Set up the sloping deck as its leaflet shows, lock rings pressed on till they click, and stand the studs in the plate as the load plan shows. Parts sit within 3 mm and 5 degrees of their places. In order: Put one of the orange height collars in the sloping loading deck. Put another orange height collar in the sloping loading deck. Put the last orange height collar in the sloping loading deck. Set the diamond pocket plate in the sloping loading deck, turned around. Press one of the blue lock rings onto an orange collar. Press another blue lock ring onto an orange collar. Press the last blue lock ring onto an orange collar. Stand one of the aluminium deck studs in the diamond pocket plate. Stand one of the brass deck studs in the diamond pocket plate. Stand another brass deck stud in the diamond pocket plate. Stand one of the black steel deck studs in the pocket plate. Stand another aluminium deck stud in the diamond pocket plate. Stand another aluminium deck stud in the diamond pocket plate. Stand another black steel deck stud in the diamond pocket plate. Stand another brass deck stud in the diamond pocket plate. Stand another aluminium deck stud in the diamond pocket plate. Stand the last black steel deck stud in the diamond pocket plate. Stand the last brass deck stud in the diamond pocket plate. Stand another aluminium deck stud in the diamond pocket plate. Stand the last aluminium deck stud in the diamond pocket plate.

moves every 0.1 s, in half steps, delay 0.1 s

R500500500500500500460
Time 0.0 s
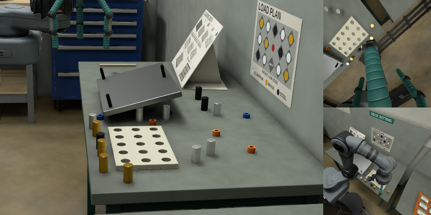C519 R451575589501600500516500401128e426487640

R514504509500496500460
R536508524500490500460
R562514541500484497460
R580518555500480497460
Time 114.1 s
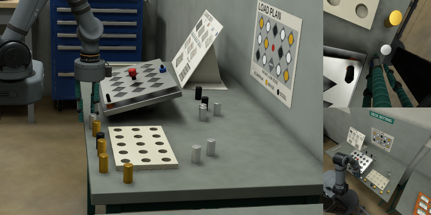C519 R446657677499600500470500405039e419534663

hold
hold
hold
hold
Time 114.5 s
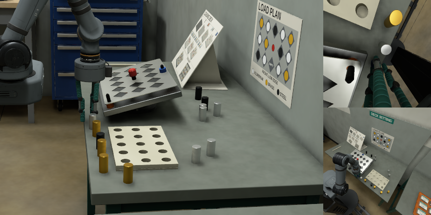C519 R446657677499600500470500405029e419534663

hold
R501468499
R504432496500500497500
R510410493502500490500
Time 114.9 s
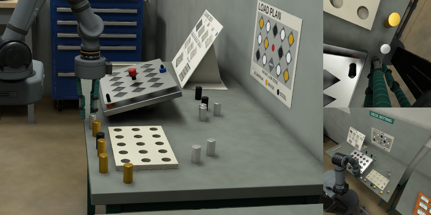C519 R446653677500600501470501405029e417533662

R517402489502500485500
R522398488501500480500
R523398487501502480500
R525402486502502479500
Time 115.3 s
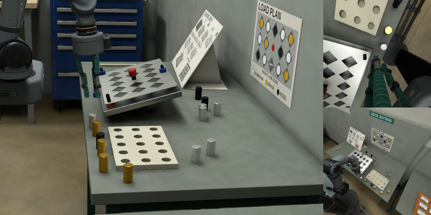C519 R450632675513599503470506405029e399527653

R528412486502500479500
R526462490502500485500
R524512497500500492500
R520538501
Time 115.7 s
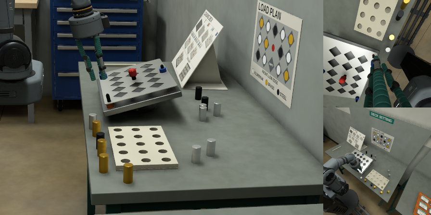C519 R455619672525597504471512405029e387526647

R513534502
R503520500
hold
R500500500
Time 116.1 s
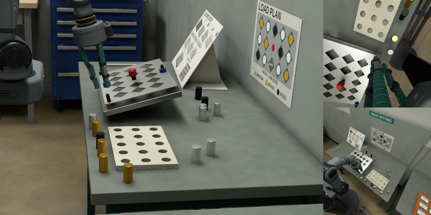C519 R457625672526596504471512405029e391526649

hold
hold
hold
R497516508
R495530515
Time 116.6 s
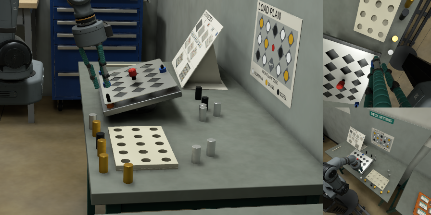C519 R457625672526596504471512405029e391526649

R496532517501498499500
R499524511
R501520504
R504520502
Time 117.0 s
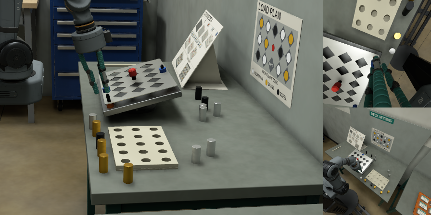C519 R457631675527596505472512405029e395526650

R506522500
R506526500
R507526502
R507524502
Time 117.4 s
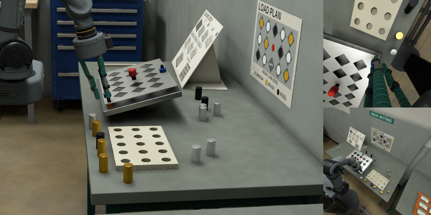C519 R458636675527596505472513405029e399527652

R504520502
R504514502
hold
R503510503
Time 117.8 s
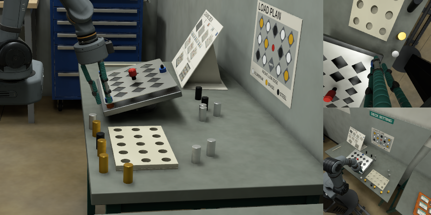C519 R459639675527596505472513405029e402527654

hold
hold
R500502503
R499496501
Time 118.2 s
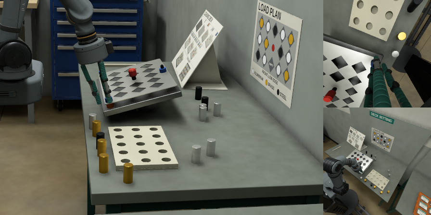C519 R459639675527596505472513405029e402527654

hold
hold
R499500501
hold
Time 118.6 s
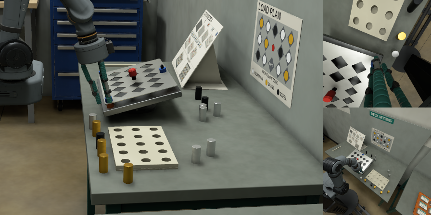C519 R459639675527596505472512405029e402527654

hold
hold
R500500500500500500500
hold
hold
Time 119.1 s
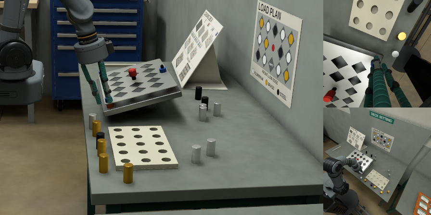C519 R459639675527596505472513405029e402527654

hold
R500500500500500500514
R500500500500500500511
hold
hold
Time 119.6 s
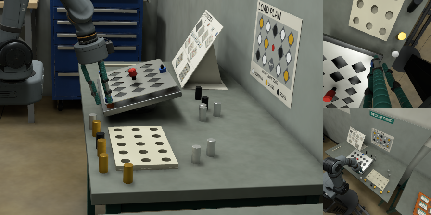C519 R459639675527596505472513405037e402527654

hold
hold
R490464498500502500500
R480432493500502503500
R475434479498502510503
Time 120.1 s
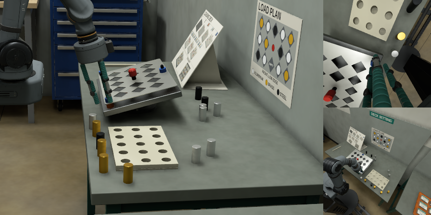C519 R458637675527596505472512405040e399527653

R475456463495502521500
R479482454493502531500
R481502450494502535495
R484522458496500528500
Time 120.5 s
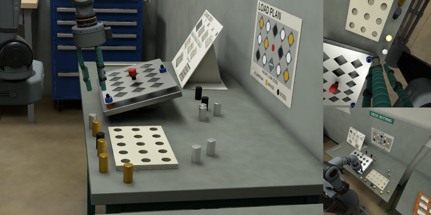C519 R453626668514599502469507405043e394526650

R490536471496500517500
R495542486
R497538497497500503500
R499522501
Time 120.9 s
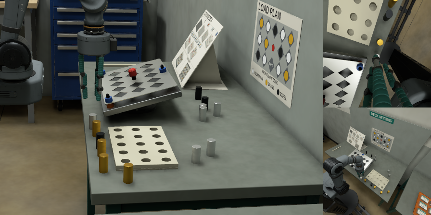C519 R451633662500600501469500405038e403527651

hold
hold
hold
hold
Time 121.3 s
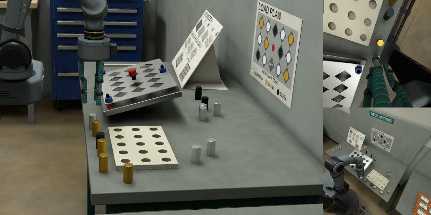C519 R450636662499600500469499405038e405528652

R499522499501500499500
R499544499
R499554499
R500550500500498500500e528516504
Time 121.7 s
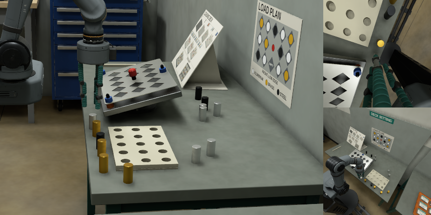C519 R450640662500600500469500405038e408528653

R499542499
R497532500
R500518500
hold
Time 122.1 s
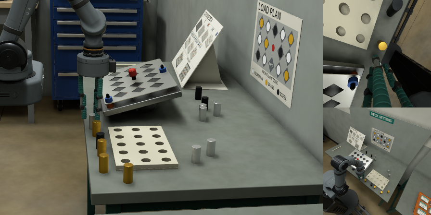C519 R450650662500600500469500405038e414531654

R500500500
R499500501501500499477
hold
R500500500
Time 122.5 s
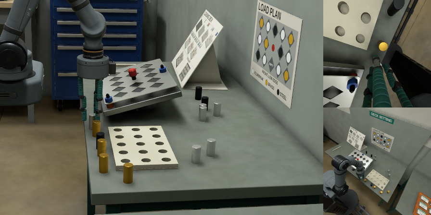C519 R450650662500600500470500405037e414532654

hold
hold
hold
hold
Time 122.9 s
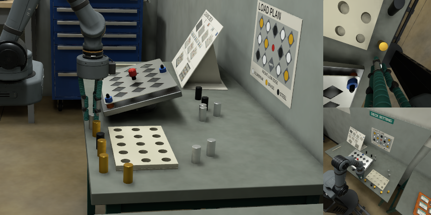C519 R450650662500600501470501405024e414532654

hold
R500468500
R501434501
R508412509
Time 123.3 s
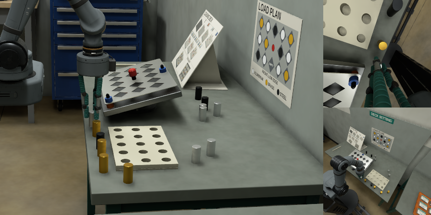C519 R450646662501600501469501405024e412531653

R519406518
R534410534499500496500
R545418546499500493500
R551428556500500492500
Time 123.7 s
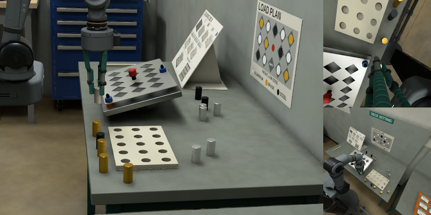C519 R455627667503600501470502405024e403528652

R557438562502500490500
R562446565502500487500
R565450568502500487500
R567456574502500487500
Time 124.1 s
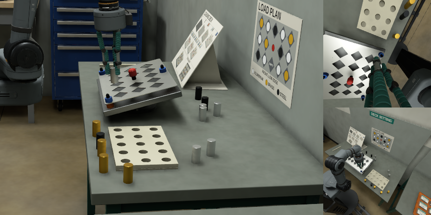C519 R467614680510599502470505405024e407527655

R569466575502500487500
R569476575501500486500
R569484575503500486500
R566500570503500486500
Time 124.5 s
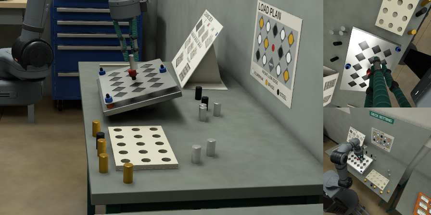C519 R482607696519598502470508405024e417528663

R558518558502500487500
R542536537
R527546518
R515544505e515516505
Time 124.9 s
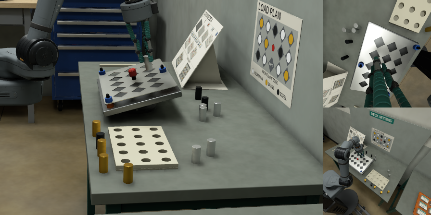C519 R493612707524597503470510405024e427531672

R508536500
R503522497
R501508499
hold
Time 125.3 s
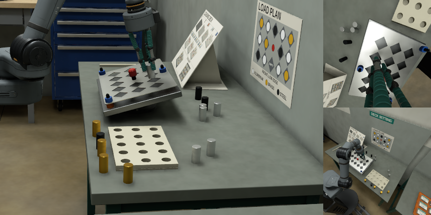C519 R495618707525597503470511405024e430533673

hold
hold
hold
R501518499501500499500
R504536499501498499500
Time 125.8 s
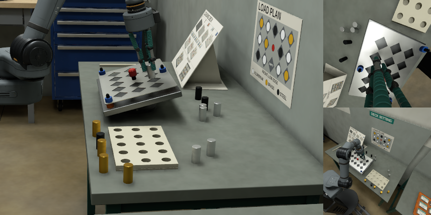C519 R495618707525597503471511405024e430533673

R503538500
R503528500501500499515
R500514500501500499510
R499504499
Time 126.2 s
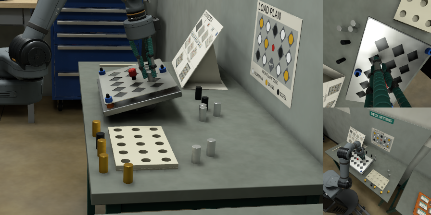C519 R496625707526597504471512405024e431535673

hold
hold
hold
R490466498
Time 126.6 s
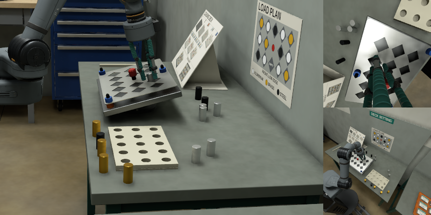C519 R495626707526596505471512405034e431535673

R482436489499500501504
R481438455500500503500
R484464420500500506500
R489488396498502507500
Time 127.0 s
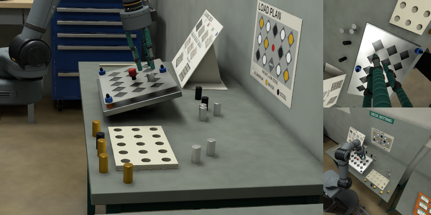C519 R492615701525597505472512405038e426532669

R494504389498500507500
R492512388498500507500
R492512388498500507500
R494512386498500507500
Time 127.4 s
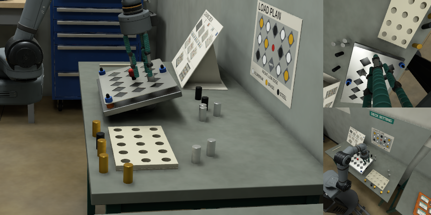C519 R490616677521598504471510405038e421530659

R494512386498502507500
R494512389498502507500
R492512388497500508500
R494512386495500507500
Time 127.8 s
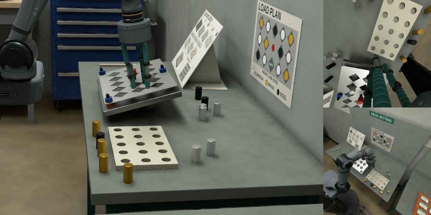C519 R489619653515599504470508405038e421531651

R492512388497500506500e512518457
R492512388497500506500e513522452
R492512388497500506500
R495512388498502507500
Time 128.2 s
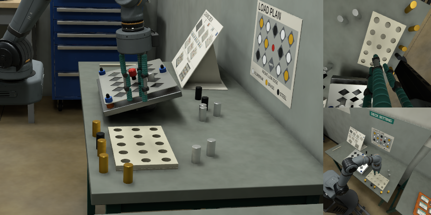C519 R487621629511599502470505405038e424535642

R495512388498502507500
R492512388497500506500
R491512389497500506500
R494512389497500506500
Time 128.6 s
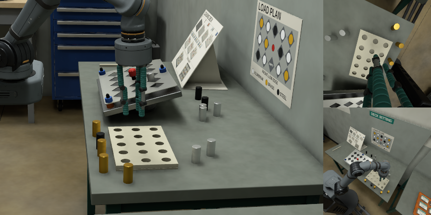C519 R486623605506600502470504405038e430540631

R497514389497500506500
R494514389497500506500
R492514393497500506500
R495526415
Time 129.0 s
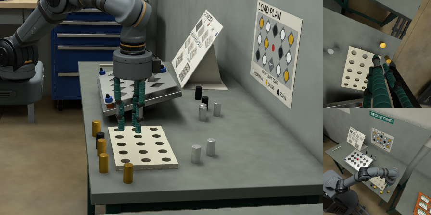C519 R484626582501600501470502405038e437549618

R497540443497500503500
R498542472e507530480
R500538492e499518490
R503522500
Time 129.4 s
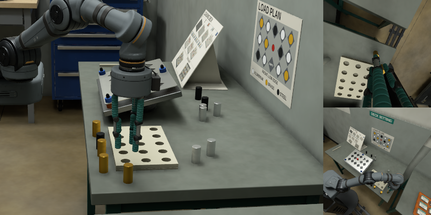C519 R484634571499600501470501405038e441559610

R501506501
R501500501
hold
hold
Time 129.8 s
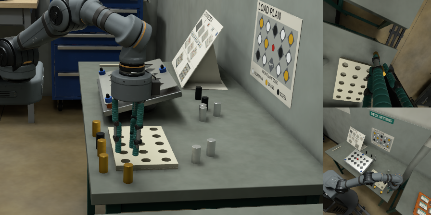C519 R484636571500600500470500405038e441560610

R501522499
R503544500
R503552500
R503548500499500499500
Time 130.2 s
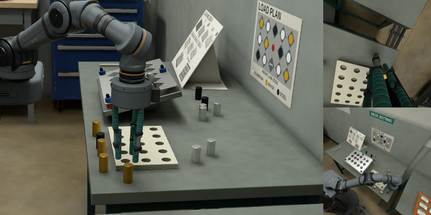C519 R484642571499600500470500405038e441561609

R500542500
R499534501
R500518500
hold
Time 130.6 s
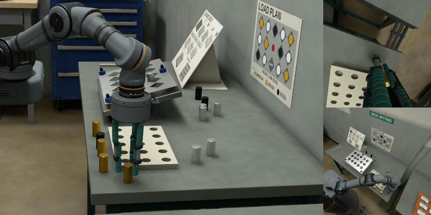C519 R484650571500600500469500405038e441564609

hold
R500500500500500500477
hold
R500500500
hold
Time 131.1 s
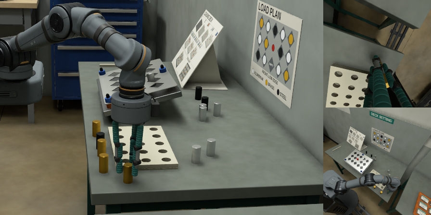C519 R484650571500600500469500405029e441564608

hold
hold
hold
hold
R501466510
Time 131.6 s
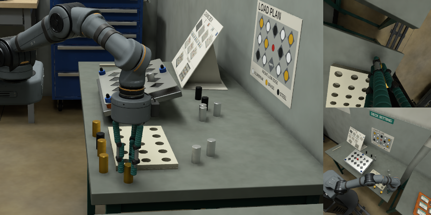C519 R484650571500600500469500405024e441564608

R503436524501500499500
R506430557502500496500
R507446588500500494500
R507458605500500494500
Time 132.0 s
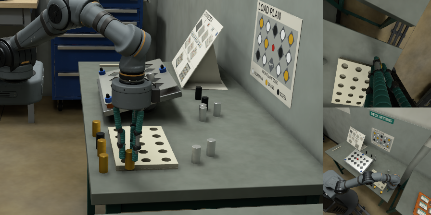C519 R485640577502600500469501405024e439557613

R508464609503500494500e469452558
R508466609503500494500e469460555
R508464607503500494500
R508464609505500493500
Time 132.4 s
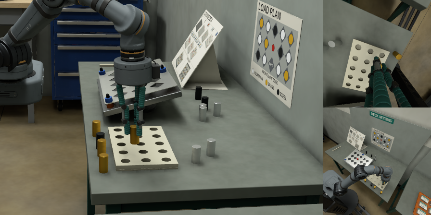C519 R486633600506600500469502405024e432545626

R509466611503500494500
R509466608503500494500
R511464609503500494500
R509464608503500494500
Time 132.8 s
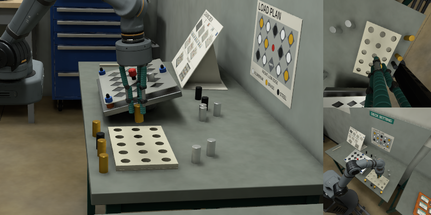C519 R488625623512599501469505405024e426537638

R508464609503500494500
R508466609502500493500
R509466608502500493500
R509464608502498493500
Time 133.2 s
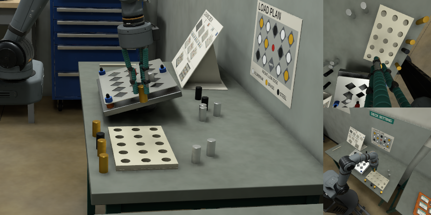C519 R490618646516599502469507405024e421532648

R509464608503498494500
R509466608503500494500
R509468608502500493500e503502533
R511474609502500493500
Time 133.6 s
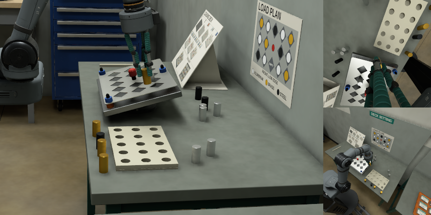C519 R492611669521598503470510405024e420530656

R511488601503500492500
R515516570
R517542536
R515548513
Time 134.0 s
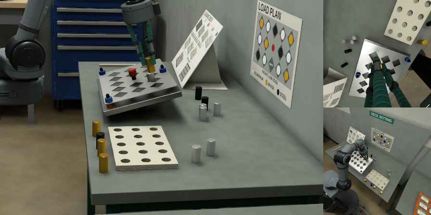C519 R494609689526597503470511405024e423531663

R511540503
R504522499
R500506497
hold
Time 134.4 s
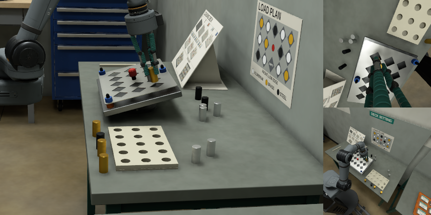C519 R497618691526597504471512405024e427533665

hold
hold
R503514500
R504528502500498500500
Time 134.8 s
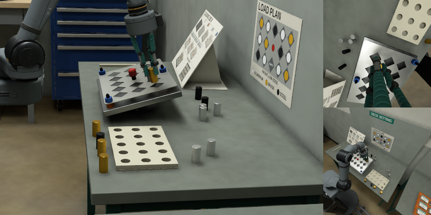C519 R497618691526596504471512405024e427533665

R504532502
R503528500
R500522500500500500500
R500518500500500500515
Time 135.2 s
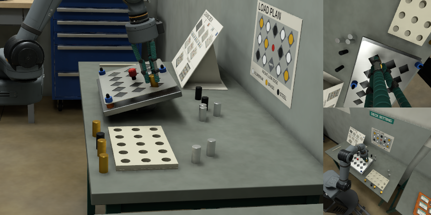C519 R498625691526597504471512405024e429534666

R500510500500500500510
hold
hold
hold
